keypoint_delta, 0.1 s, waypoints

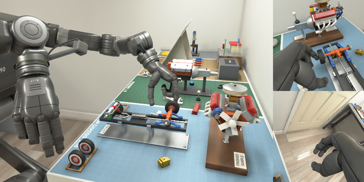R -171 269 387, 0 100 0, 37 0 -93, 19, tips 15 30 124, 24 64 125, 6 64 125, -10 40 66, -22 40 59. L 77 312 662, -14 88 -46, -96 0 29, 33, tips 15 -13 124, 13 -80 125, 6 -44 74, -10 -40 66, -21 -39 59. Base. Camera 1181, -1 38 93, 100 2 0

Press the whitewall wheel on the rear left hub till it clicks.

R501499502498501504500501495t500500500i500500500m500500500r500500500l500500500 L493500481503500498494500500t500500500i502500500m500500500r500500500l500500500 B500500501
